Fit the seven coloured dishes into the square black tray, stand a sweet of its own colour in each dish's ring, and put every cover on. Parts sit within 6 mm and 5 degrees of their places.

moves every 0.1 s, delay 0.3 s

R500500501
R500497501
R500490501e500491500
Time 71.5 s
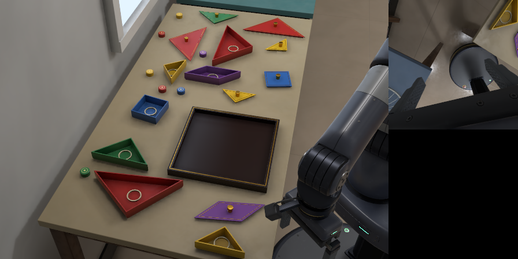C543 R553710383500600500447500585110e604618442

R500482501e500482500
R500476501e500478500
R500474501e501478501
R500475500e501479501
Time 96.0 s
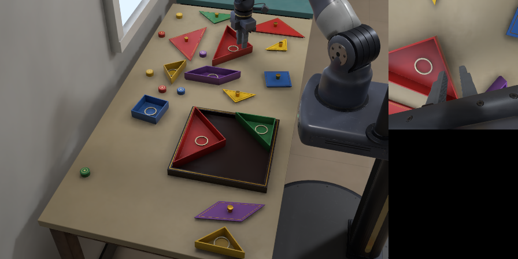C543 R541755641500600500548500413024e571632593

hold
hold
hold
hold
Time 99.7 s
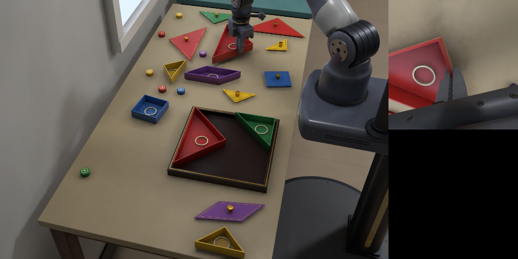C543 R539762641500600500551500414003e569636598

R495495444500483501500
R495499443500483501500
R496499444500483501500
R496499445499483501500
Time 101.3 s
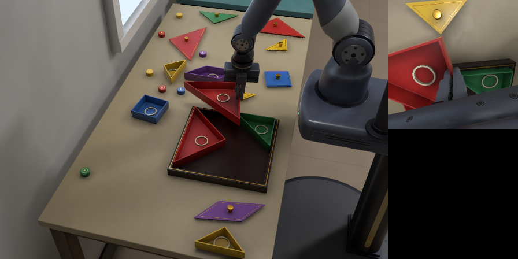C543 R533751550499600501600501496003e560611545

R494499444500483501500
R494500445500483501500
R494502446499483501500
R495506454499486500500
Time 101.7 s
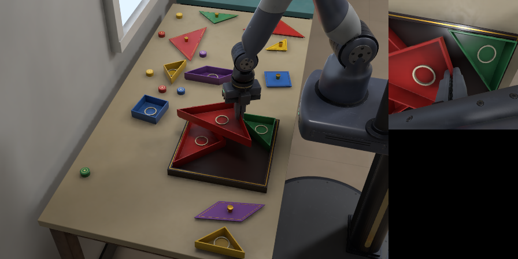C543 R531751525498600500597502523003e559612529

R496508465499489500500
R497506481499494501500
hold
R500499500
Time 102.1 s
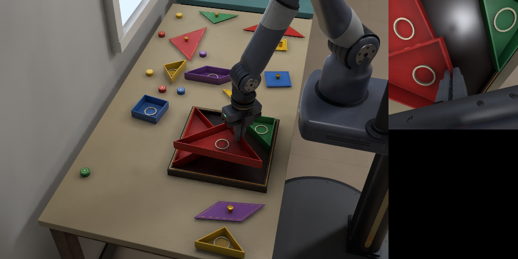C543 R529752503498600500589502546003e559614514

hold
hold
R500502501
R499506502500500501500
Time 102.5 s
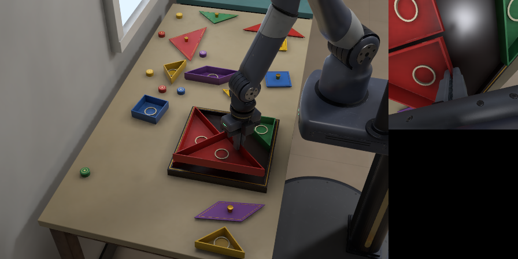C543 R529754498497600499586503550003e558616511

R499514502
R500521501
R501521500
R501515500
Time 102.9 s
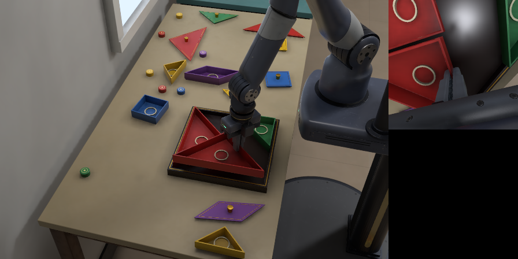C543 R528756498497600500586503550003e557617511

R501509501
R500506501
hold
R501500500
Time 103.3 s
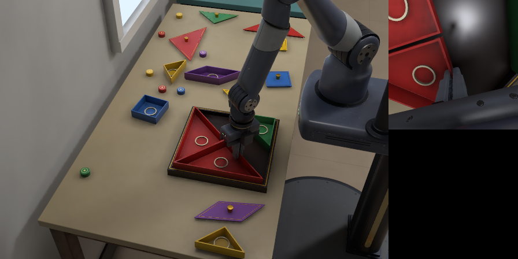C543 R528764498497600500586503550003e551623508

hold
hold
R501500501500500500512
hold
hold
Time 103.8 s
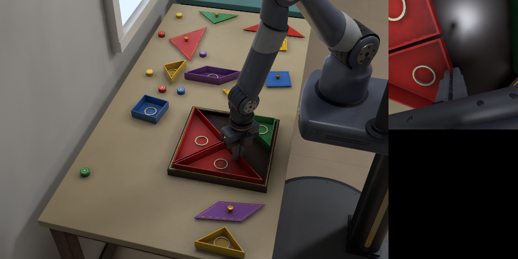C543 R528765498497600499586503550003e550625507

hold
R501492500
R501480500
R499474512500498500500
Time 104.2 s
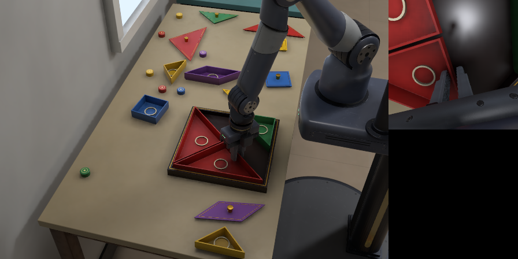C543 R528766498497600500586503550015e550625507

R495475531500494500500
R492482547500491500509
R492491554500489500500
R491497555501488500500
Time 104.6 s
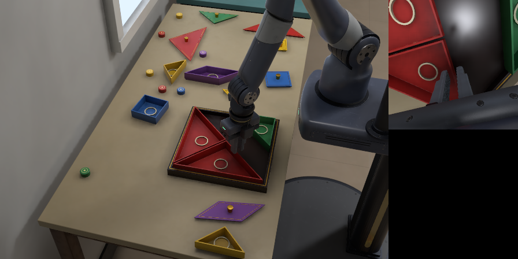C543 R527757501497600499585503552015e554619511

R491500556501488500500
R491500556501488499500
R492500556501488499500
R491500556501489500500
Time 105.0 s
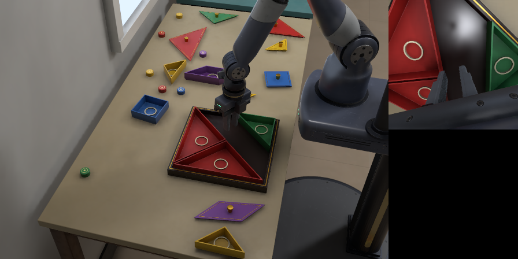C543 R523754524497600499575503566024e554615526

R491500556501489500500
R491500555501488500500
R491500556501488500500
R491500555501489500500
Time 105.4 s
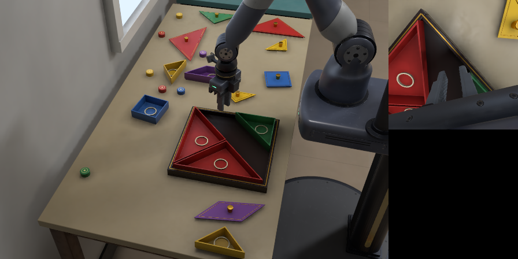C543 R519754548498600499563502578024e553617542

R491499555501489499500
R491500555501488499500
R491501555501488500500
R492504550501490500500
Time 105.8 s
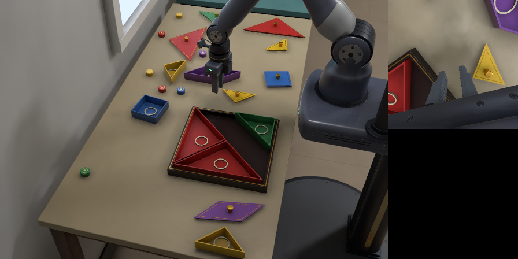C543 R514754572498600499549502587024e552620557

R494508541501492500500
R496508527501494500500
R499503511
R500500502
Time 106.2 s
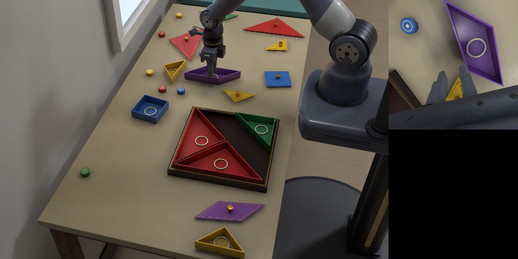C543 R510755594499600499534501594024e552626569

hold
hold
R500511499
R500522500
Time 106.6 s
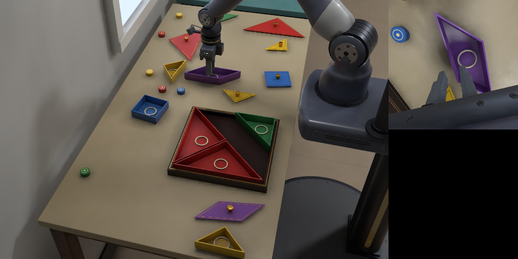C543 R509757599499600500530500595024e551629573

R501523500
R501517500
R501511499
R501506499
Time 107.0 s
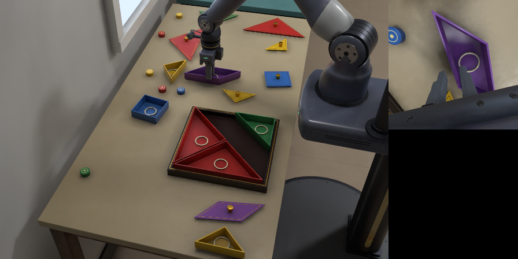C543 R509763599499600500530500595024e549632575

R501502500
R501500500
R501500500500500500476
hold
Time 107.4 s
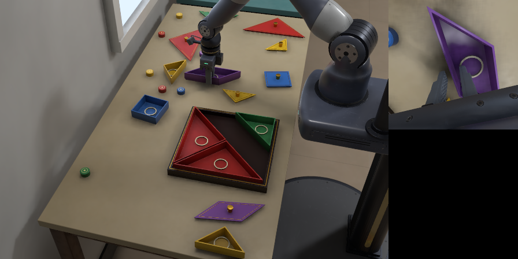C543 R509768599499600500530500595024e547636576

hold
hold
hold
hold
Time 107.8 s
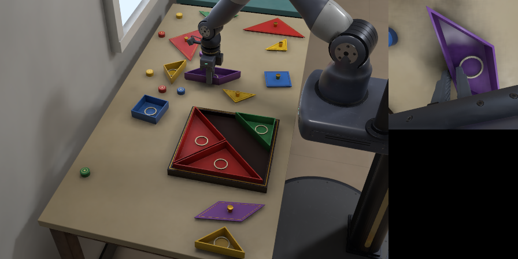C543 R509768599499600500530500595008e547636576

hold
hold
R501494500
R501486498500501500500
R503471492500504500500
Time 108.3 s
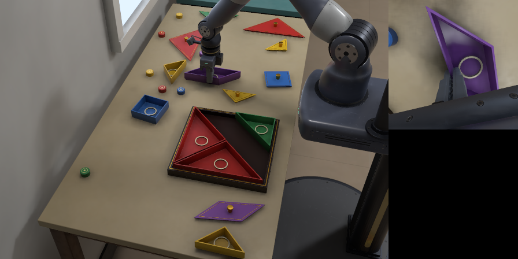C543 R509768599499600500530500595003e547636576

R505461482500508500500
R508465468500513500500
R511477457500518500500
R513489451500521499500
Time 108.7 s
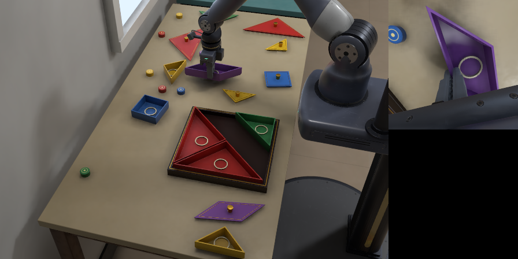C543 R510759597499600500534500594003e549631574

R514495449500522499500
R514498448500523500500
R514499448500523500500
R514500449499523500500
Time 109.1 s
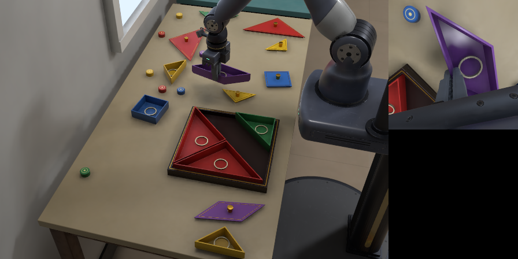C543 R515751578500600501559499581003e554620562

R514500449499523499500
R514500449500523499500
R514499448500523500500
R514499449499522500500
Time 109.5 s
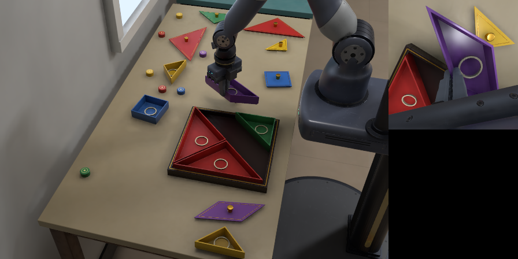C543 R521751556500600500583499556003e555615549

R513499449499522499500
R513499449500523499500
R513500449500523500500
R514501448499523500500
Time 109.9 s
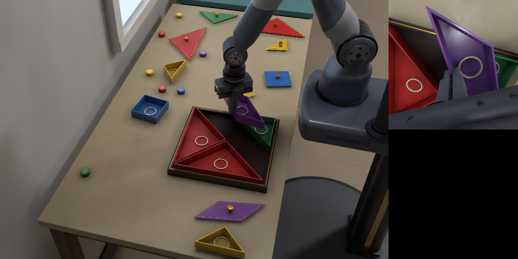C543 R527751533502600500597498526003e557613536

R513502451499522499500
R511505458500519499500
R508508468500514499500
R504506483499508500500
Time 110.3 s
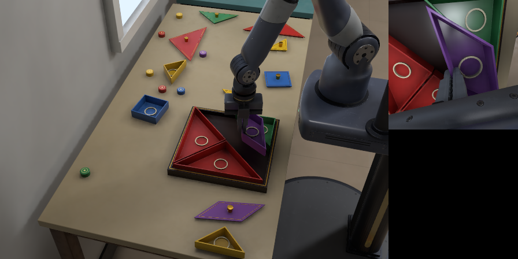C543 R533751511502600500600498492003e559613521

R501502495
hold
hold
hold
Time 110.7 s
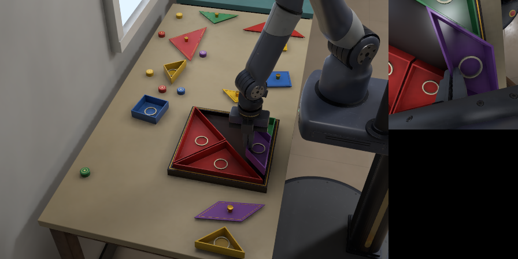C543 R536754499503600500597497474003e560615512

hold
hold
R500499502
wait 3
R501504501
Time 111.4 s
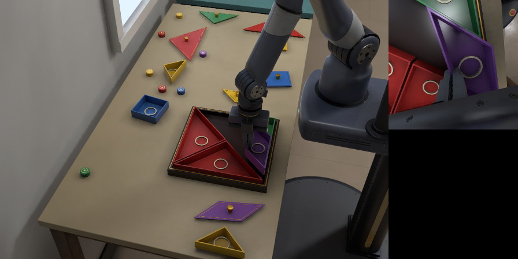C543 R536754500503600499597497474003e559615512

R501510501500500499500
R501516501
R501519501
R501518500
R500515500
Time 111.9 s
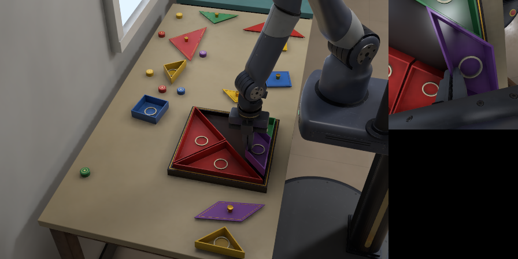C543 R536756500503600499597497474003e558616511

R500510501
R501506501
hold
R501500501
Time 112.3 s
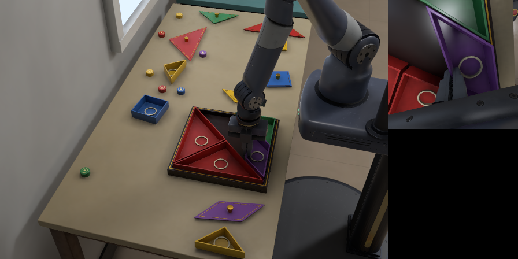C543 R536764500504600500597496474003e551623508

hold
hold
R501501501500500500512
hold
hold
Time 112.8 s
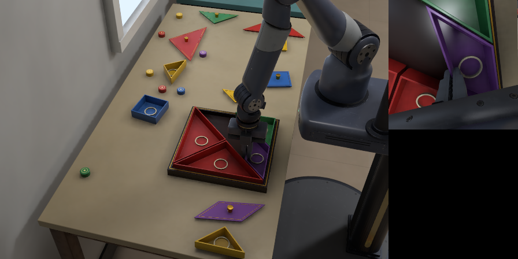C543 R536765500503600499597497474003e550624508

hold
R500492500
R500479500
R499472491500496500500
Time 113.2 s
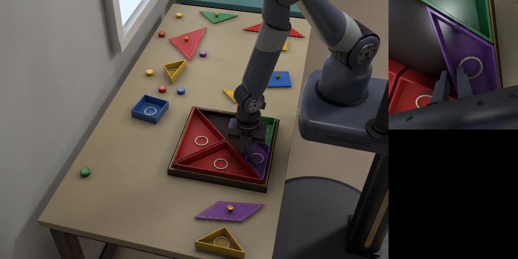C543 R536766500504600500597496474015e550624508

R495474473500491501500
R490483457500487501509
R488491449500485500500
R488497448500484500500
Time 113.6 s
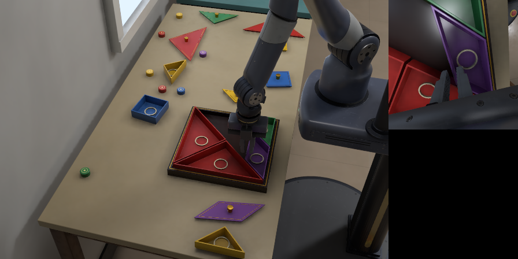C543 R535757497503600500598497478015e555619509

R488499447499484501500
R487499447499484501500
R488499448499484501500
R488500449499485501500
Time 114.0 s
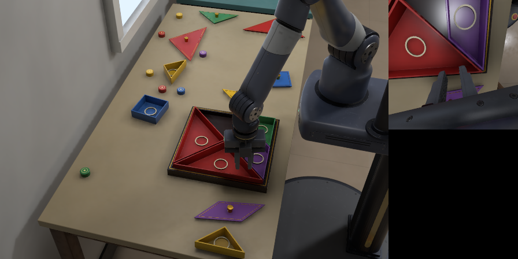C543 R531754475502600501600498501024e560619499

R488500448499485501500
R488500448500484500500
R488501448500484500500
R489504454499486501500
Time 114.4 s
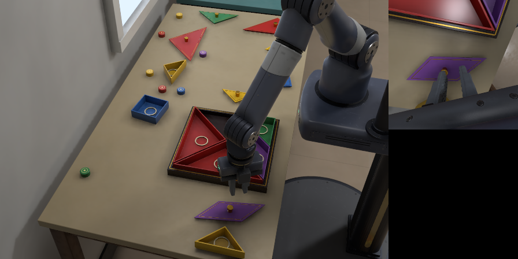C543 R525754451501600501597499524024e561626488

R491507463499489501500
R494507476499493501500
R498504490
R500500498
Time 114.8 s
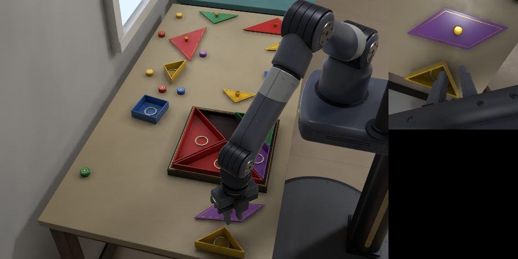C543 R521755430500600501589499545024e560637478

R501499501500500500500
hold
hold
R500511501
R500522501
